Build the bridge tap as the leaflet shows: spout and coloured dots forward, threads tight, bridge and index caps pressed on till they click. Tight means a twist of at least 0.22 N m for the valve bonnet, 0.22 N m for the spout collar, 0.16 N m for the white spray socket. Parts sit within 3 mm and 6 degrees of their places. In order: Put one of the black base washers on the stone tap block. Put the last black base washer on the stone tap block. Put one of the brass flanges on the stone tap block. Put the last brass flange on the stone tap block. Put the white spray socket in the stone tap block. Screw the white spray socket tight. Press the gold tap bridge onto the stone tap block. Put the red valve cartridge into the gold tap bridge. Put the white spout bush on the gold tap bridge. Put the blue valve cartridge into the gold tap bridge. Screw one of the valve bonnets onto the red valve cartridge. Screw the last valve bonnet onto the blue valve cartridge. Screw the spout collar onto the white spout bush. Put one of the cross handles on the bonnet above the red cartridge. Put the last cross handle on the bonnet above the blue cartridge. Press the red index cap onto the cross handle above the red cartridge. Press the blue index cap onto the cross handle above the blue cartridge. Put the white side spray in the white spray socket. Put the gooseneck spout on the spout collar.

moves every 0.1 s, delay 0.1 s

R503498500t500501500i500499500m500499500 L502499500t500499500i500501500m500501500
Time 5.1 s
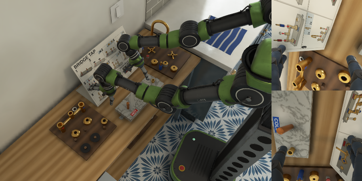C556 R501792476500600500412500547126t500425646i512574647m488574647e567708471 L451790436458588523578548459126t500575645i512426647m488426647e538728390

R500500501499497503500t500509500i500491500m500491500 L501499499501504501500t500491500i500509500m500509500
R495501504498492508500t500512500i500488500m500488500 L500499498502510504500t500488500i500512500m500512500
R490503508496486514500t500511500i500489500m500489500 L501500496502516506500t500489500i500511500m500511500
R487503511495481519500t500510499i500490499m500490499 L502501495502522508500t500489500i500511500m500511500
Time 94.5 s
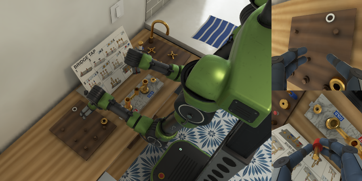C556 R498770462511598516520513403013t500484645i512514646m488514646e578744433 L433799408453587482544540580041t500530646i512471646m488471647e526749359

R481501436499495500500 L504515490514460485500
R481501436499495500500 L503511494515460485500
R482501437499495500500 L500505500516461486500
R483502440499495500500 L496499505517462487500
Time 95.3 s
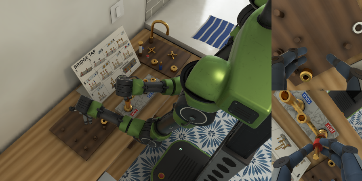C556 R487776427510598516529512405013t500484645i512514646m488514646e570739420 L430801410497600500466499594041t500530646i512471646m488471647e518746359

L493489509509487497500
hold
hold
L501499500500500501500
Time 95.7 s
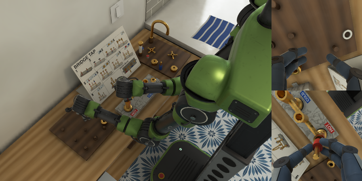C556 R487776427510598516529512405013t500484645i512514646m488514646e570739420 L429799412499600506458494591041t500530646i512471646m488471647e517746359

L501499500
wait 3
R503499501
L502499500
hold
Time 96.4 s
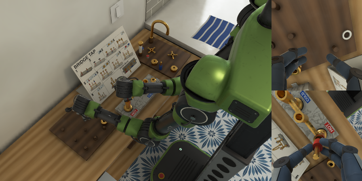C556 R488776427510598516529512405013t500484645i512514646m488514646e570739421 L429799412498600505458494591041t500530646i512471646m488471647e517746359

R502499500
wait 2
R502499500499499500500
R502499501497499501500
R503499501496500501500
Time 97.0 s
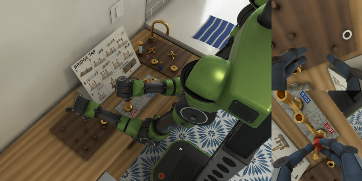C556 R488776427509599514530511405013t500484645i512514646m488514646e571739421 L429799412498600505458494591041t500530646i512471646m488471647e517746359

R503500501496500501500
R503501501
R502504501
R502506500499500500500
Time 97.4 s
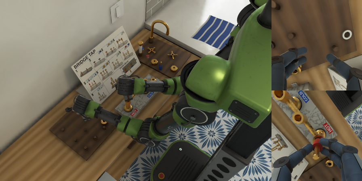C556 R488777427509599511530508405013t500484645i512514646m488514646e572740422 L429799412498600505458494591041t500530646i512471646m488471647e517746359

R501508500
R501511500
R502512500
R502511500
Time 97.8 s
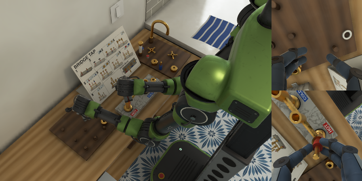C556 R488781427509599511530507405013t500484645i512514646m488514646e572740422 L429799412498600505458494591041t500530646i512471646m488471647e517746359

R502509500
R502506500
hold
hold
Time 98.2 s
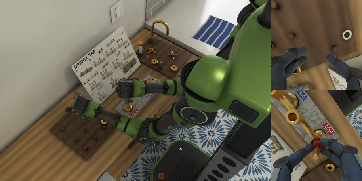C556 R488783427509599511530507405013t500484645i512514646m488514646e573741422 L429799412498600505458494591041t500530646i512471646m488471647e517746359

hold
R501499500t500505499i500496499m500496499
R501498500t500501500i500500501m500500501 L500499501
Rt500499500i500502500m500502500 L494501507
R502495500t500497500i500503500m500503500 L485502513
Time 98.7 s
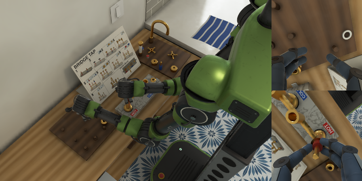C556 R488783427509599511530507405016t500483645i512516647m488516647e573740422 L428799413498600505458494591041t500530646i512471646m488471647e516746359

R502486500t500496499i500503499m500504499 L473505522
R501474501t500491500i500508500m500509500 L465507528500499500500
R501463501i500509500m500509500 L461509532
R503459503i500507500 L462511531
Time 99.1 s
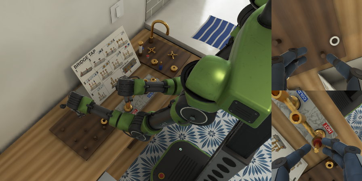C556 R488774428509599511530508405032t500475645i512524647m488524646e572740422 L415803423499600505457495590041t500530646i512471646m488471647e504738366

R513469516500501500500 L473515523
R524484533499502501500 L487518512500500501500
R534500547498502501500 L497514504
R538509553498502502500
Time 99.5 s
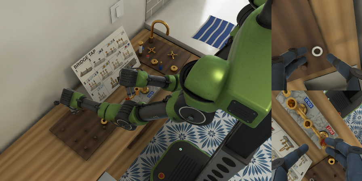C556 R496769439508599509528506404035t500474645i512526647m488526646e576743426 L409808427498600505458495590041t500530646i512471646m488471647e494730372

R539513555498503502500
R538514556498503502500
R538514555498503502500
R538515555499503502500
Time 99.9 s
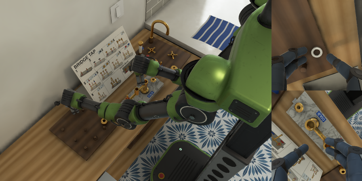C556 R509774458505600505524504403035t500474645i512526647m488526646e590748432 L409809427498600505458495590041t500530646i512471646m488471647e493730372

R538515555499503502500
R539514555499503502500
R539514556499503502500
R539514555499503502500
